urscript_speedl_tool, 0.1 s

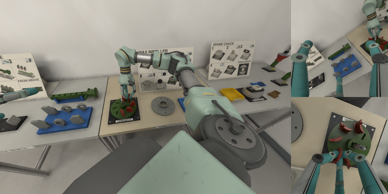R -108 439 431, 1 95 -31, -100 3 6, 5, tips 0 -11 147, 8 5 146, -9 5 145. L -375 169 179, -3 40 92, 100 0 4, 142, tips 0 82 147, 71 -41 147, -71 -41 147. Base. Head -40 46. Camera 518, 0 72 70, 100 0 0

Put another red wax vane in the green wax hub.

speedl(in_tool([-0.010, 0.001, 0.031, 0.07, -0.06, -0.08]), a=5) # right
rq_move(255) # right
set_thumb([0.000, 0.000, 0.000]) # right
set_index([0.000, 0.000, 0.000]) # right
set_middle([0.000, 0.000, 0.000]) # right
speedl(in_tool([0.000, 0.000, 0.000, 0.00, 0.00, 0.00]), a=5) # left
rq_move(0) # left
set_thumb([0.000, 0.000, 0.000]) # left
set_index([0.000, 0.000, 0.000]) # left
set_middle([0.000, 0.000, 0.000]) # left
set_base([0.000, 0.000, 0.00])
set_head([0.00, 0.00])
